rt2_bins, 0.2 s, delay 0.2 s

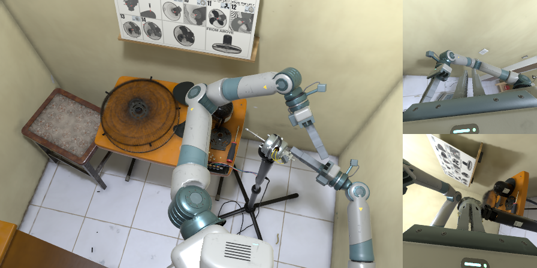R 529 269 995, -35 94 1, 14 6 -99, 6. L 522 170 1179, 0 -87 -50, -50 -43 75, 13. Base. Camera -14 -29 2259, 21 39 -90, 85 -52 -3

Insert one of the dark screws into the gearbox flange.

0 128 130 128 128 128 128 243 128 128 128 128 128 128 230 128 128 128
